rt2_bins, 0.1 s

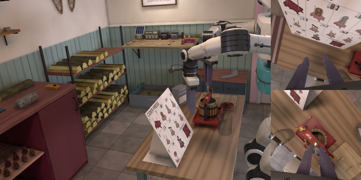R 379 -85 897, 0 0 -100, 53 -85 0, 19. L 430 241 886, 0 0 -100, 34 -94 0, 41. Base. Camera 266 1380 1445, 33 -87 -36, -94 -32 -9

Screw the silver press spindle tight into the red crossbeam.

0 128 128 125 128 128 128 237 128 128 128 128 128 128 173 128 128 128
